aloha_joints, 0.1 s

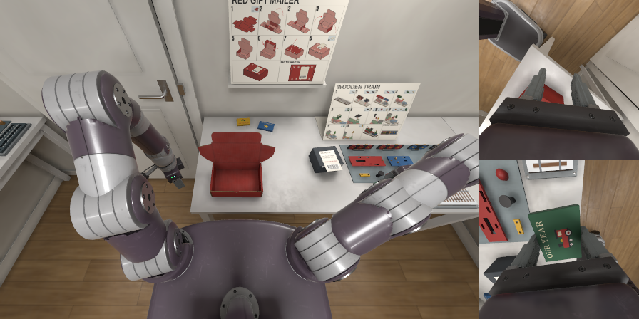R joints 61 62 -5 78 0 45 -158, 310 -632 113, 0 0 -100, -99 -13 0, 78. L joints 13 18 23 123 1 16 -74, 340 251 147, 0 0 -100, 87 50 0, 50. Torso joints 750. Base. Head 0 57. Camera 12 -2 812, 54 0 -84, 0 -100 0
[0.227, 0.317, 0.398, 2.153, 0.011, 0.277, -1.284, 0.53, 1.058, 1.078, -0.085, 1.369, 0.003, 0.777, -2.760, 0.82, 0.750, 0.000, 0.000, 0.000, -0.001, 1.000]

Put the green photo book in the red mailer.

[0.228, 0.318, 0.398, 2.152, 0.012, 0.277, -1.287, 0.53, 1.034, 1.020, -0.057, 1.456, 0.003, 0.721, -2.731, 0.79, 0.750, 0.000, 0.000, 0.000, 0.000, 1.000]
